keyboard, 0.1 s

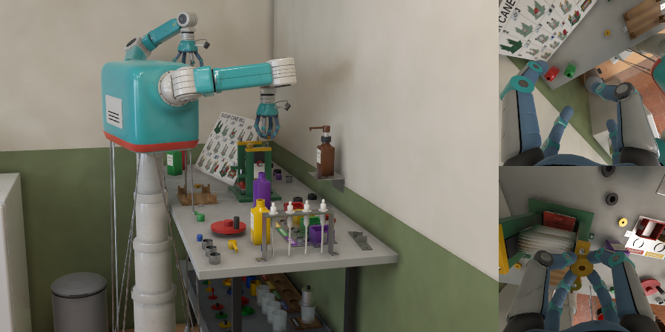R 69 396 2447, 0 100 -1, -34 -1 -94, 23, tips 0 -18 122, 18 0 122, 0 19 122, -18 0 122. L -264 168 2791, -1 100 0, 47 0 -88, 38, tips 0 25 123, 63 0 123, 0 -27 123, -63 0 123. Base. Camera 646, 0 21 98, 100 0 0

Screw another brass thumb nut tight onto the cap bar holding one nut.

R> f3 s1 x15 thumb 0 1 -1 index 1 -1 0 ring -1 -1 0 L> x1
